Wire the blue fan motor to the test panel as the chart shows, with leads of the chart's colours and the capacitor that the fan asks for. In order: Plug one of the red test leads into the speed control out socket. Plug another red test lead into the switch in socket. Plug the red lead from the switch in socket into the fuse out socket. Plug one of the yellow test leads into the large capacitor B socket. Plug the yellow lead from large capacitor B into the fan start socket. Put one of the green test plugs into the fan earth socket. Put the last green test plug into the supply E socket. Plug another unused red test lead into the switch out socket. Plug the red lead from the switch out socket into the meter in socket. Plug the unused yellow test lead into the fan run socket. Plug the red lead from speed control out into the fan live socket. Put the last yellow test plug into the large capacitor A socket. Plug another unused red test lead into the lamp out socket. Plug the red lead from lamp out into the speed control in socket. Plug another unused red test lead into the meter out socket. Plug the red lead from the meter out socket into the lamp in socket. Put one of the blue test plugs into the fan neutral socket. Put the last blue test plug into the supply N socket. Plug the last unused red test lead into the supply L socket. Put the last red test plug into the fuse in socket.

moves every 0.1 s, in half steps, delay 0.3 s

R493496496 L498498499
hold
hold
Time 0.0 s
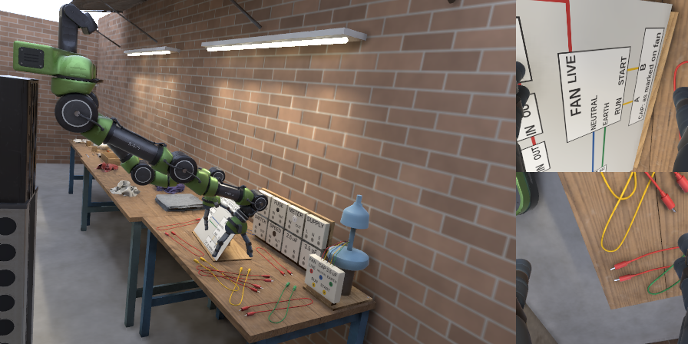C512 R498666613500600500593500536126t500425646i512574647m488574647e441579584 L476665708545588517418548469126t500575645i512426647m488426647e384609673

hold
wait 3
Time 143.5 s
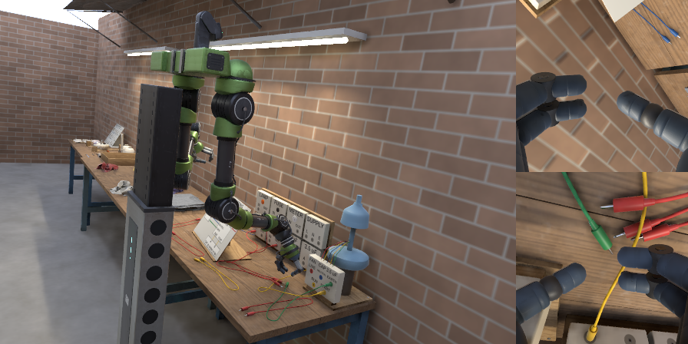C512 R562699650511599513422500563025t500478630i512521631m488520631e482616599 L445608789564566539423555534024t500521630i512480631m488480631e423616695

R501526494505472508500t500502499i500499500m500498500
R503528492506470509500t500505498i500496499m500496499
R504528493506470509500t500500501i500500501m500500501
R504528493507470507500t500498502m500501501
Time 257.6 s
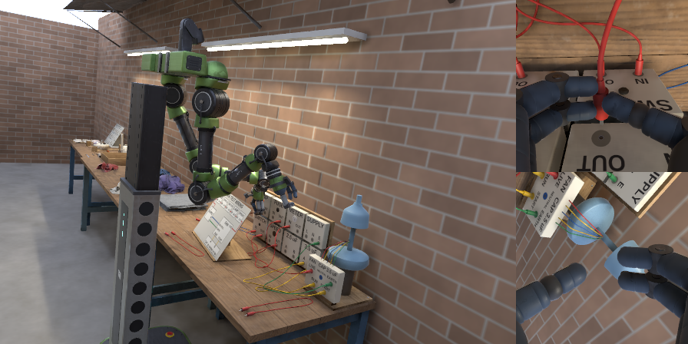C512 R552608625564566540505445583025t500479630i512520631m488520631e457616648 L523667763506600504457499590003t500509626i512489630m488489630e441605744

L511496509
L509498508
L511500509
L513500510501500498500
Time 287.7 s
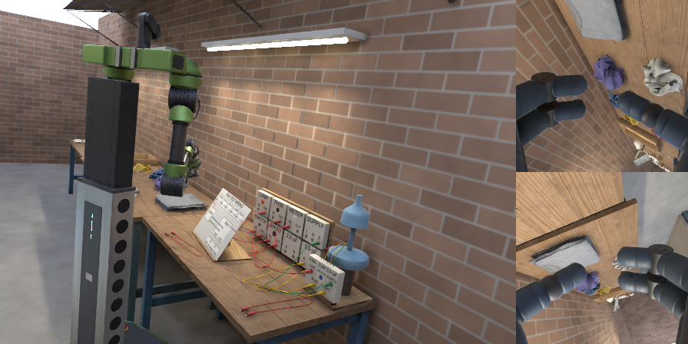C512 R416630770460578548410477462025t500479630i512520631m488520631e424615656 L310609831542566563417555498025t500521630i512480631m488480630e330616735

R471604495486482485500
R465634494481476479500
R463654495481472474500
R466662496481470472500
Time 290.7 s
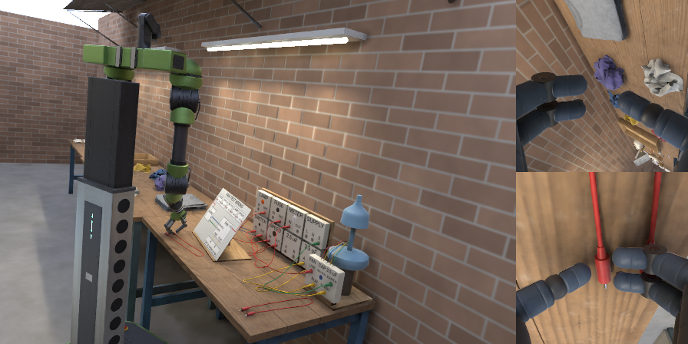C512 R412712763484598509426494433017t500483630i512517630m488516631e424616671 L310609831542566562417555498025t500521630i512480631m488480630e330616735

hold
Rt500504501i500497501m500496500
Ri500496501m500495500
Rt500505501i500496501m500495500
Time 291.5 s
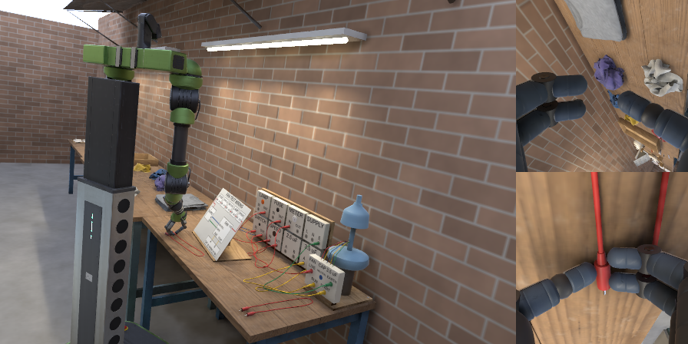C512 R412712763484598509426495433007t500488629i512512631m488512631e424616672 L310609831542566562417555498025t500521630i512480631m488480630e330616735

Rt500520484i500485490m500484489
Rt500521482i500483488m500482488
Rt500519485
Rt500518487
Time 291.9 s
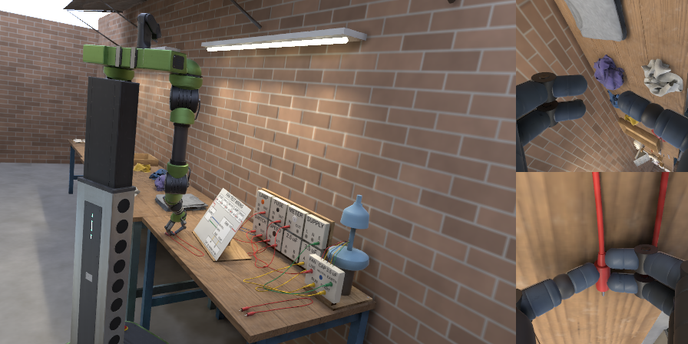C512 R412713763484598509426494433003t500491626i512511630m488511630e424616672 L310609831542566562417555498025t500521630i512480631m488480630e330616735

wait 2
R499498498
R499492498
R499484498
R503474493
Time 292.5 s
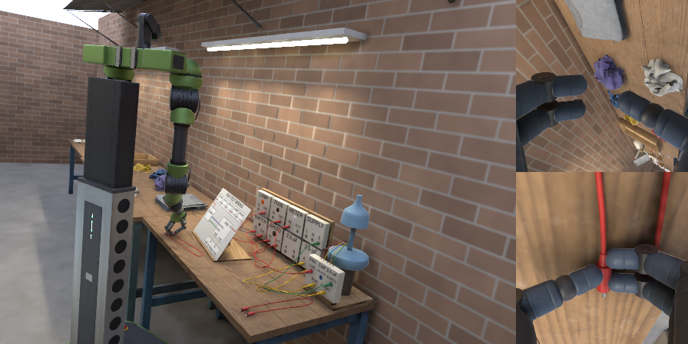C512 R412713763484598509426494433002t500492625i512511630m488511630e424616672 L310609831542566562417555498025t500521630i512480631m488480630e330616735

R525460472494500502500
R550446448485500503500
R573432426479500504500
R586422413477502505500
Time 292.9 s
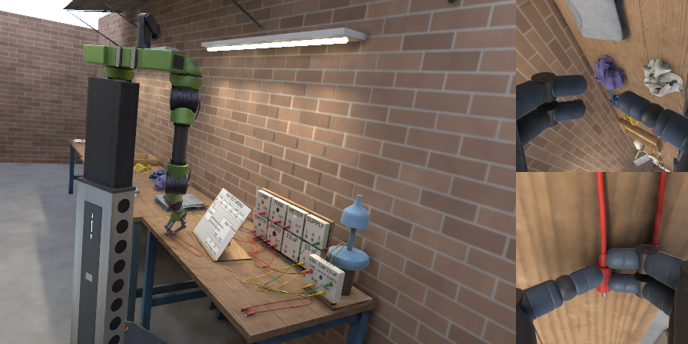C512 R412710763484598509426494433002t500492625i512511630m488511630e425616669 L310609831542566562417555498025t500521630i512480631m488480630e330616735

R595416407479506504500
R600416404481512503500
R603418405483518499500
R604420406484524498500
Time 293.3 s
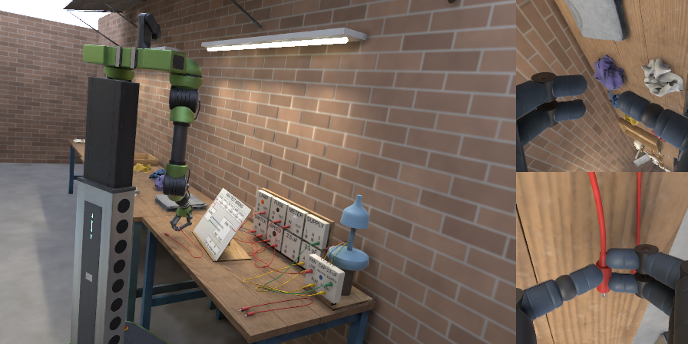C512 R423699751482598498426485435002t500492625i512511630m488511630e424615657 L310609831542566562417555498025t500521630i512480631m488480630e330616735

R606424407485530495500
R606426407486536493500
R607430404486540490500
R604432403486542490500
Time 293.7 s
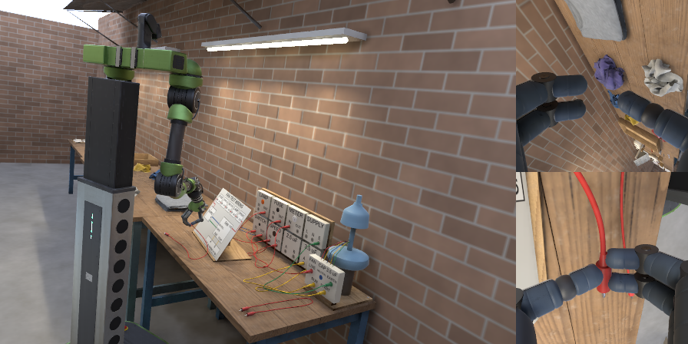C512 R440686735480598491419479445002t500492625i512511630m488511630e417612647 L310608831542566563417555498025t500521630i512480631m488480630e330616735

R603436405486544490500
R601438406486546490500
R601440403485548488500
R605442401486548485500
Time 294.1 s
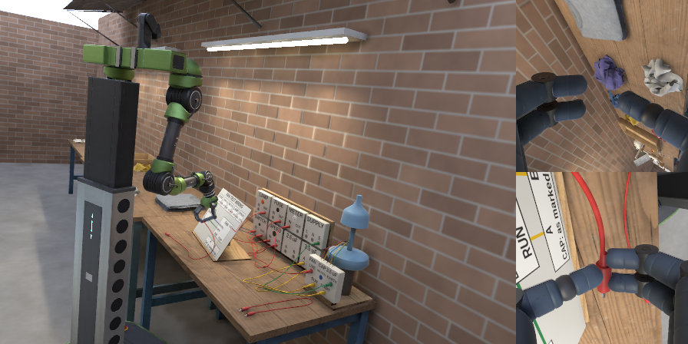C512 R457674720482598489409479465002t500492625i512511630m488511630e407611646 L310608831542566563417555498025t500521630i512480631m488480630e330616735

R607444397483548485500
R609446396485550484500
R614452397486550485500
R622460401491552487500
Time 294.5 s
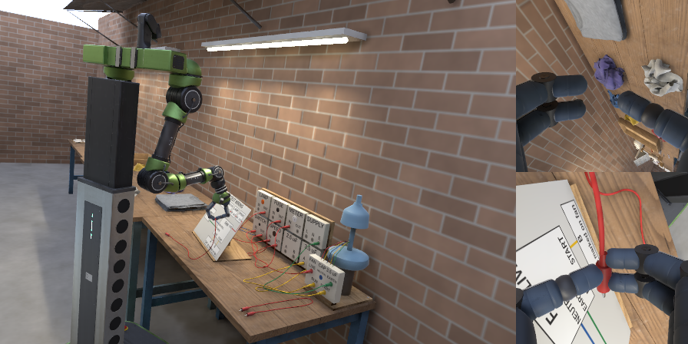C512 R474664704485598486402483492002t500492625i512511630m488511630e402611654 L310608831542566563417555498025t500521630i512480631m488480630e330616735

R635474417501552487500
R645488437513550487500
R653504464526546488500
R657518488533542485500
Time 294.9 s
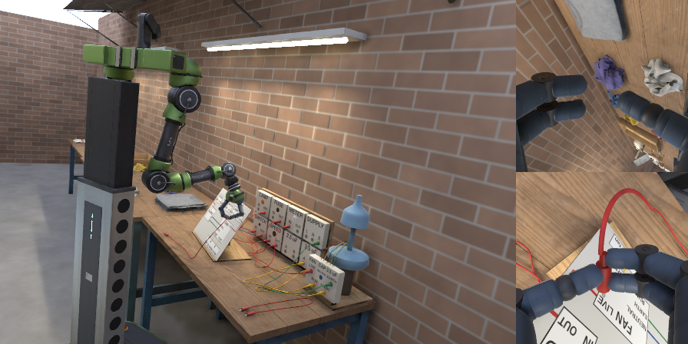C512 R490657690487598484402490517002t500492625i512511630m488511630e404613663 L310608831542566563417555498025t500521630i512480631m488480630e330616735

R659528509535542484500
R655538521531542485500
R649544532521546484500
R644546542511548483500
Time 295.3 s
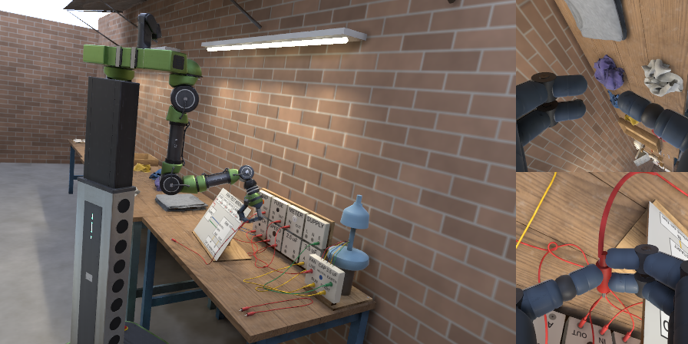C512 R517657683491600502411491544002t500492625i512511630m488511630e426616673 L311608831542566562417555498025t500521630i512480631m488480630e330616736

R638538554501548483500
R629526562493544486500
R604512557491536489500
R576502546490526492500
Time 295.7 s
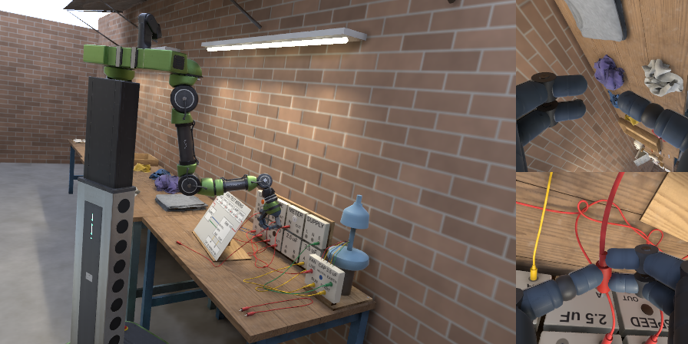C512 R542665689501599514424492565002t500492625i512511630m488511630e445613677 L311608831542566563417555498025t500521630i512480631m488480630e330616735

R542498528492516495500
hold
R504496502
hold
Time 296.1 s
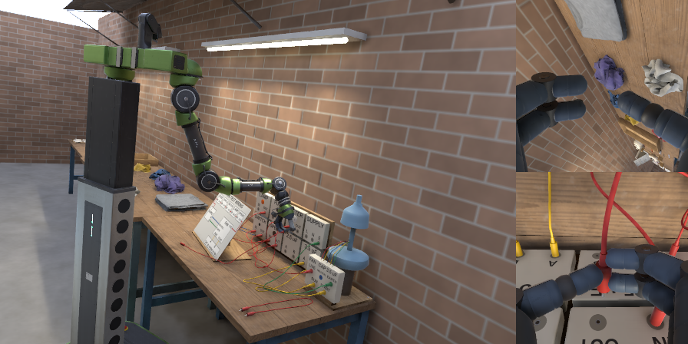C512 R559668697509599508438499578002t500492625i512511630m488511630e461608683 L311608831542566562417555498025t500521630i512480631m488480630e330616735

hold
hold
R507500503501498497500
R516502506
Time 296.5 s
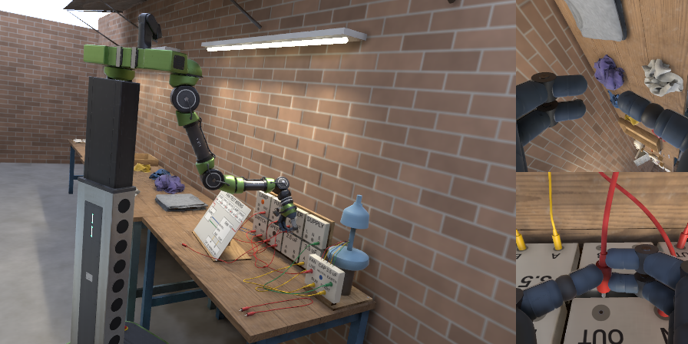C512 R560667698510599506440501580002t500492625i512511630m488511630e462607684 L310608831542566563417555498025t500521630i512480631m488480630e330616735

R523502509502500496500
R525502510502500496500
R520502509502500496500
R517500508
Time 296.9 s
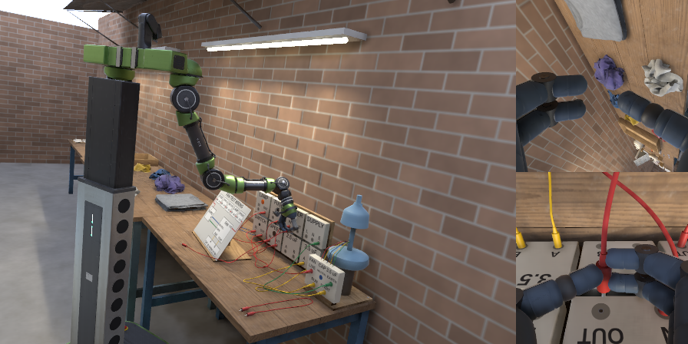C512 R562668699511599507439501579002t500492625i512511630m488511630e463607685 L311608831542566563417555498025t500521630i512480631m488480630e330616735

R513498508
R512498507
R512498507
R512496507
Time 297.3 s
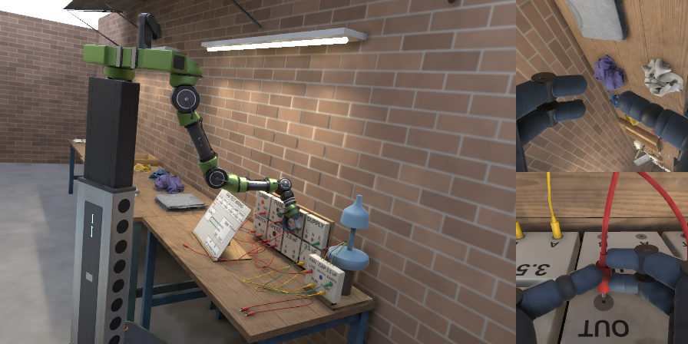C512 R566668701512599508439501579002t500492625i512511630m488511630e466605685 L311608831542566563417555498025t500521630i512480631m488480630e330616735

R514498510
R518498512
R524498515
R524496515
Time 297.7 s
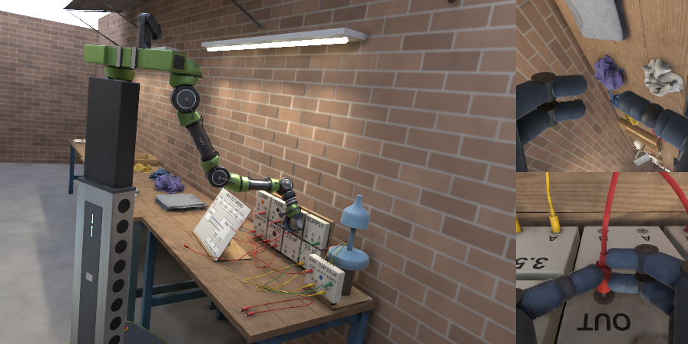C512 R568668702512599508439501579002t500492625i512511630m488511630e468604686 L311608831542566563417555498025t500521630i512480631m488480630e330616735

R521496515
R517496511
hold
hold
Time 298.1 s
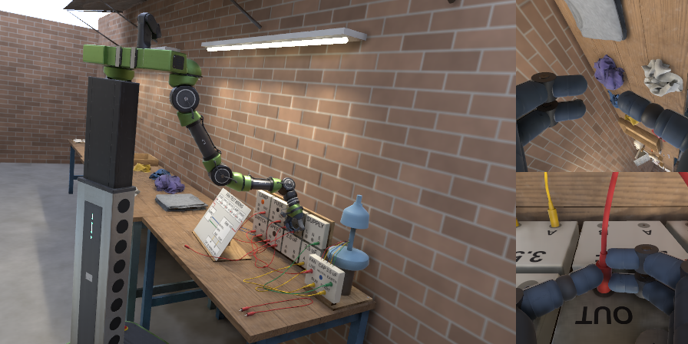C512 R570668703512599507439501579002t500492625i512511630m488511630e471602688 L310608831542566563417555498025t500521630i512480631m488480630e330616735

hold
R507498503t500515489i500484490m500484490
R499498498t500505496i500494495m500493495
Rt500492502i500505499m500505499
R499500498t500487504i500509500m500509500
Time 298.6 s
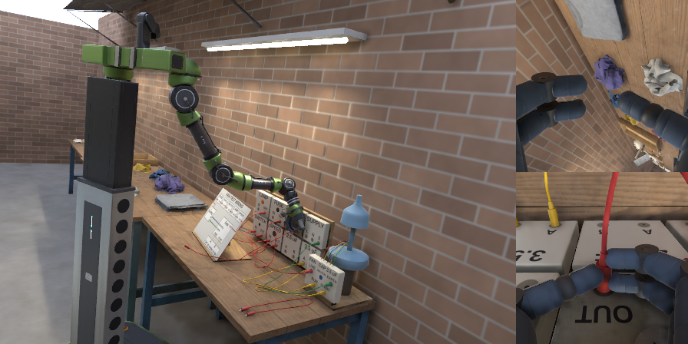C512 R570668703512599507439501579002t500492625i512511630m488511630e471602688 L310608830542566563417555498025t500521630i512480631m488480630e330616735

Rt500486505i500510502m500510501
R495498496t500491503m500506501
R488492493t500497501i500502501
R483488489t500501500
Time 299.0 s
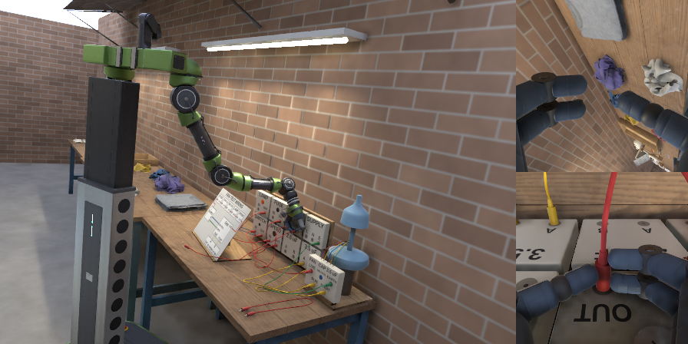C512 R570668704513599508439501579016t500483628i512517629m488517630e471602688 L311608831542566563417555498025t500521630i512480631m488480630e330616735

R477484486
R476480485
R481482489
hold
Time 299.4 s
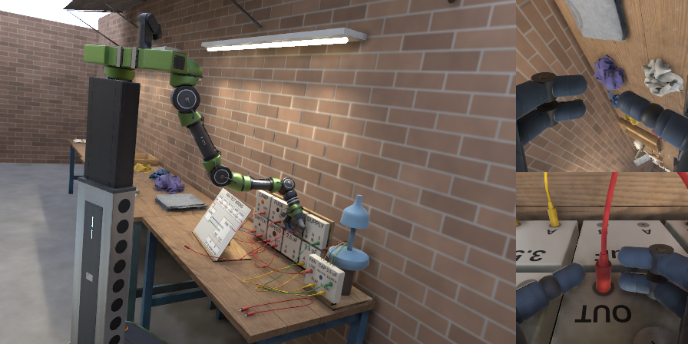C512 R569667703512599508439501579025t500478630i512521631m488520630e468604686 L311608831542566563417555498025t500521630i512480631m488480630e330616735

hold
hold
hold
hold
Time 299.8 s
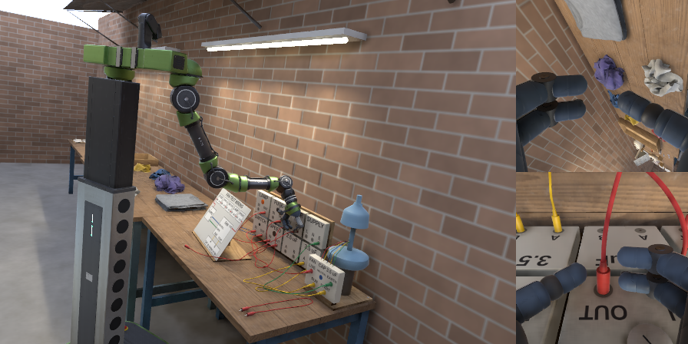C512 R566665701513599508439501579024t500479630i512520631m488520630e466605685 L311608831542566563417555498025t500521630i512480631m488480630e330616735

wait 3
R494482494503500493500
R488464493505500485500
R478442495508496476500
R465424501509490470500
R446414516510480465500
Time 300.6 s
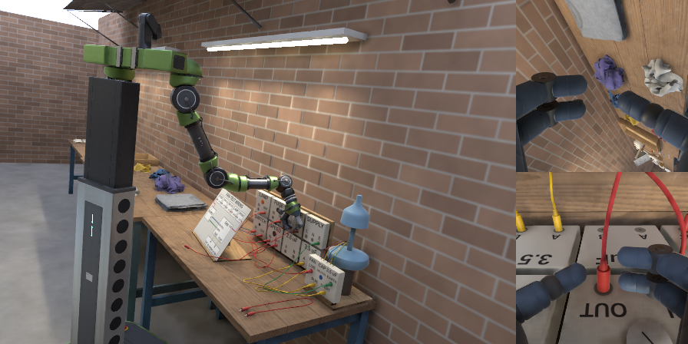C512 R566663701515598509439502579024t500479630i512520631m488520630e463606685 L311608831542566563417555498025t500521630i512480631m488480630e330616735

R429408530509472463500
R409410547509464463500
R392410558508456464500
R378420565505452468500
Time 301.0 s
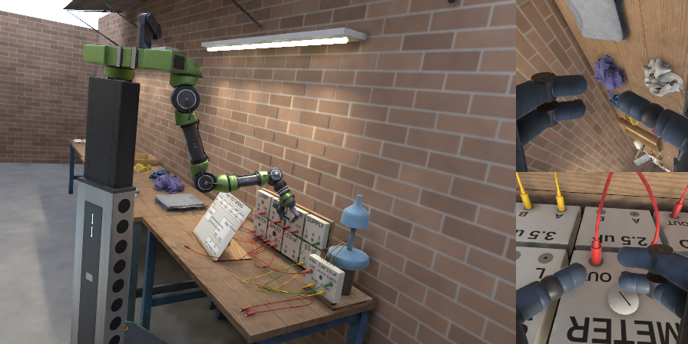C512 R559650703532593516434510574024t500479630i512520631m488520630e448612680 L311608831542566563417555498025t500521630i512480631m488480630e330616735

R367430567503450472500
R358444564502450477500
R352456563500448481500
R347472559498448487500
